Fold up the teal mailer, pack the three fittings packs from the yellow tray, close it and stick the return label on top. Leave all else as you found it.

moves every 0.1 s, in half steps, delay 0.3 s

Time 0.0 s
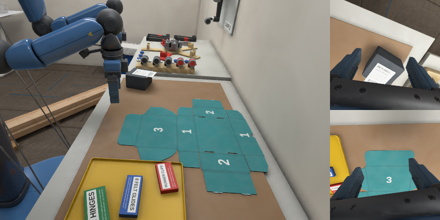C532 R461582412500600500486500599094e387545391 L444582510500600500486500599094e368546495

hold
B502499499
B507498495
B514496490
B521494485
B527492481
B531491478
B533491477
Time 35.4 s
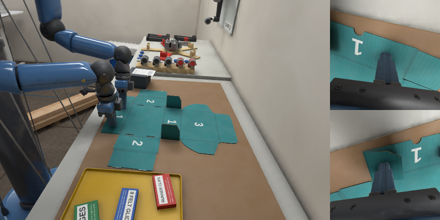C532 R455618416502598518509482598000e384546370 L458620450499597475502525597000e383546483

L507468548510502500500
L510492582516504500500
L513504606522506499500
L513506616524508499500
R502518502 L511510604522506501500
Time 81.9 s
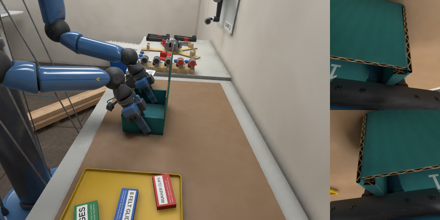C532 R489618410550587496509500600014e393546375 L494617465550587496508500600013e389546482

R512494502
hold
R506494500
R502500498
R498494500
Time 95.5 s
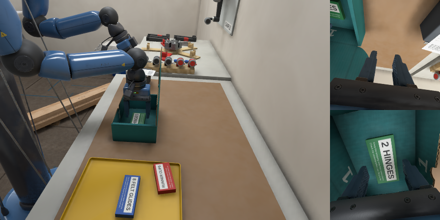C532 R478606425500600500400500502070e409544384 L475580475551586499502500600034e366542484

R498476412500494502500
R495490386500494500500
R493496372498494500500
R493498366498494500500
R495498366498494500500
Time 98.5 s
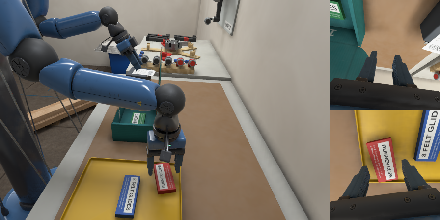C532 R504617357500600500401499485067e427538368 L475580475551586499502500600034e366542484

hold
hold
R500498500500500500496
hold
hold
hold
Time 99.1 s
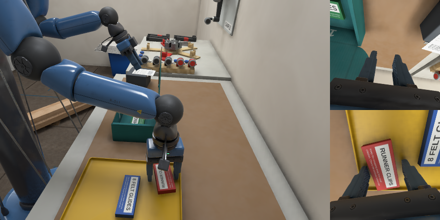C532 R504619357499600500401499486067e429537368 L475580475551586499502500600034e366542484

R498500500
R498500500500500500496
hold
R500500500500500500496
hold
R500500500500500500496
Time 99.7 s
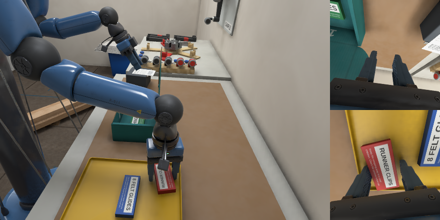C532 R504619357499600500401499486056e428538368 L475580475551586499502500600034e366542484

hold
R500498500500500500496
hold
hold
R500496500500500500496
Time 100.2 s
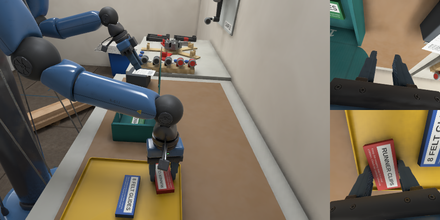C532 R504619357499600500401499486050e428537368 L475580475551586499502500600034e366542484

R500476500
R500454500
R500444500
R500446500
R498466500
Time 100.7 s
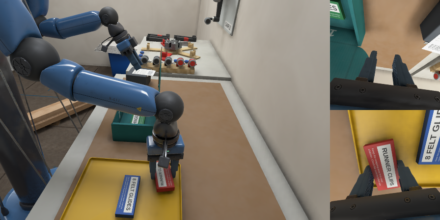C532 R504613357500600500401500486049e427538368 L475580475551586499502500600034e366542484

hold
hold
R502500500
hold
hold
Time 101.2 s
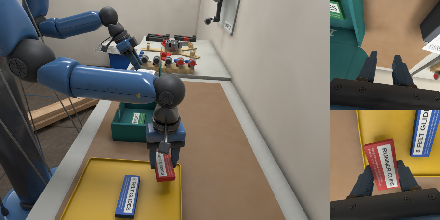C532 R504607357499600500401499486049e425539368 L475580475551586499502500600034e366542484

R490476502
R476454505
R456450511500504500500
R436456516500508500500
R409474524500514500500
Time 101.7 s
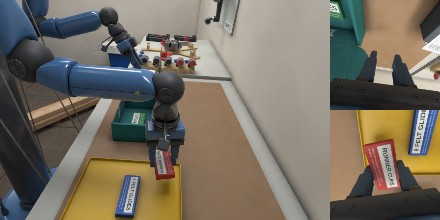C532 R502602357500600500401500486049e423540369 L475580475551586499502500600034e366542484

R395492535500520500500
R410500564502518502500
R440500592502512502500
R473502615
R497502632
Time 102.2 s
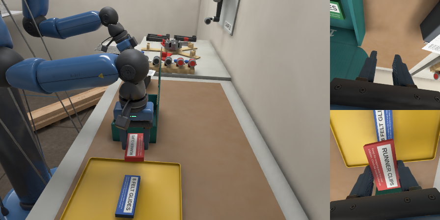C532 R479596367500600500400500499049e400546373 L475580475551586499502500600034e366542484

R508502638
R508500640
R506500638
R505502630
R503510604
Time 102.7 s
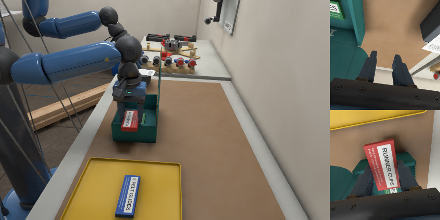C532 R477596401500600499400500502049e401545377 L475580475551586499502500600034e366542484

R504524574
R503542538
R502558512
R500564502
R500558500
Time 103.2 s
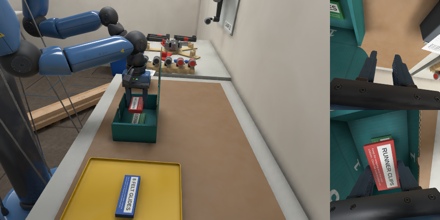C532 R478603425500600500400500502049e409544385 L475580475551586499502500600034e366542484

R500544500
R500528500500500500517
R500512500
hold
hold
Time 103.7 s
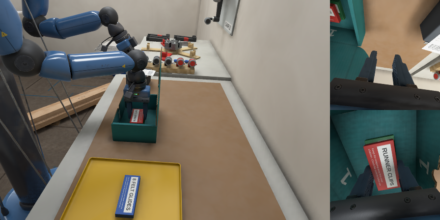C532 R478615425500600500400500502049e410543385 L475580475551586499502500600034e366542484

hold
hold
R500498500
R500486500
R500468500
R498442500
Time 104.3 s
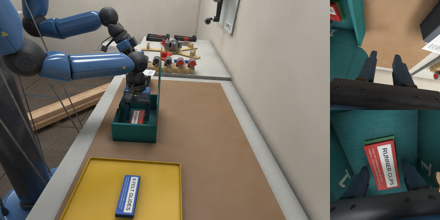C532 R478615425500600500400500502066e410543385 L475580475551586499502500600034e366542484

R498424496
R499432476
R497450448
R496472412500502500500
R495490382
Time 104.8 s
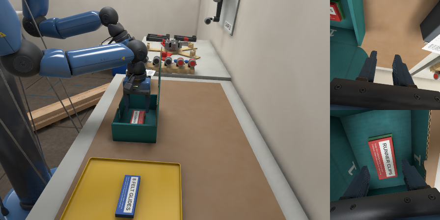C532 R478602424500600500400500501066e408544384 L475580475551586499502500600034e366542484

R495498366
R494498362
R494498360
R496500362
R502502362498502500500
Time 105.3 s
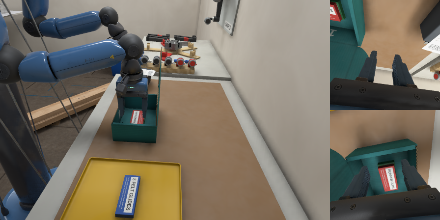C532 R476596396500600501400500502066e398546375 L475580475551586499502500600034e366542484

R510506360
R521514365
R529520377496502500496
R524518409
R517510442
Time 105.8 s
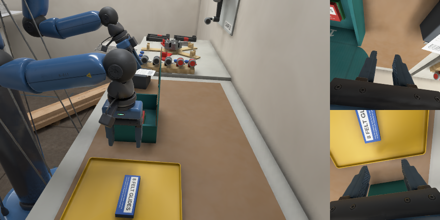C532 R477597358500600502400500503066e400546371 L475580475551586499502500600034e366542484

R509504472
R504500492
hold
hold
hold
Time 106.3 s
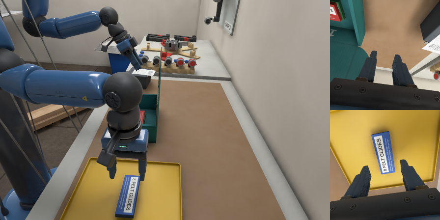C532 R482600340500600500400500504062e406545367 L475580475551586499502500600034e366542484

hold
R500510500
R500522502
R498540502
R500554502500498500500
